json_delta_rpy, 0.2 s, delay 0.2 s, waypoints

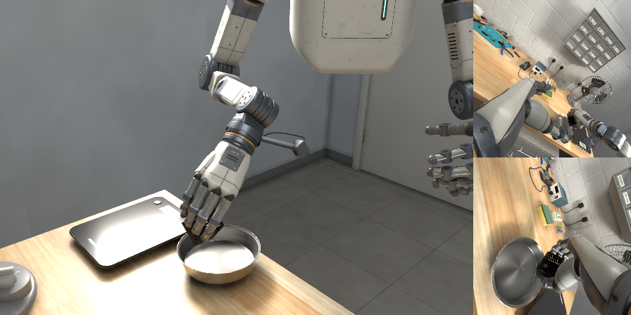R 361 -266 96, 5 -42 -91, 99 -10 10, 48, tips 15 14 124, 21 78 126, 4 75 126, -12 72 122, -27 73 109. L 412 68 270, -26 -94 -22, -97 25 5, 96, tips 15 12 123, 21 -106 124, 4 -106 125, -13 -107 122, -28 -104 102. Camera 1006 -165 506, -91 -7 -40, -8 100 -1

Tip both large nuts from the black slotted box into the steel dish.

{"right": {"position": {"x": -7.4, "y": -15.1, "z": -12.7}, "rotation": {"roll": -15.9, "pitch": 7.6, "yaw": 2.3}, "grip": 0.34, "thumb": {"thumb_x": -2.0, "thumb_y": 15.0, "thumb_z": -2.0}, "index": {"index_x": -0.1, "index_y": -6.1, "index_z": -0.5}, "middle": {"middle_x": 0.3, "middle_y": -6.5, "middle_z": -2.2}, "ring": {"ring_x": 0.0, "ring_y": -1.5, "ring_z": -0.3}, "little": {"little_x": 0.1, "little_y": 0.3, "little_z": 0.0}}, "left": {"position": {"x": 0.0, "y": 0.1, "z": 0.0}}}
